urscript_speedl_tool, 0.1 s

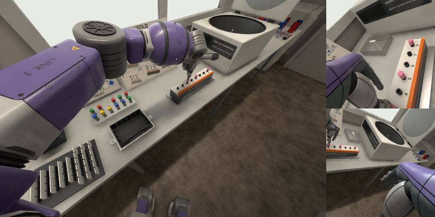R 397 130 104, 0 100 0, 21 0 98, 96, tips 15 -12 123, 21 106 124, 4 106 125, -13 107 122. L 138 374 496, 0 100 -1, -11 -1 -99, 12, tips 16 -28 125, 15 -66 125, 6 -43 74, -10 -40 66. Base. Head 12 54. Camera 1243, 0 81 58, 100 0 0

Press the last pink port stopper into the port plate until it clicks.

speedl(in_tool([0.000, 0.000, 0.000, 0.00, 0.00, 0.00]), a=5) # right
rq_move(0) # right
set_thumb([0.000, 0.000, 0.000]) # right
set_index([0.000, 0.000, 0.000]) # right
set_middle([0.000, 0.000, 0.000]) # right
set_ring([0.000, 0.000, 0.000]) # right
speedl(in_tool([0.000, 0.000, 0.000, 0.00, 0.00, 0.00]), a=5) # left
rq_move(224) # left
set_thumb([0.000, 0.000, 0.000]) # left
set_index([0.000, 0.000, 0.000]) # left
set_middle([0.000, 0.000, 0.000]) # left
set_ring([0.000, 0.000, 0.000]) # left
set_base([0.000, 0.000, 0.00])
set_head([0.00, 0.00])
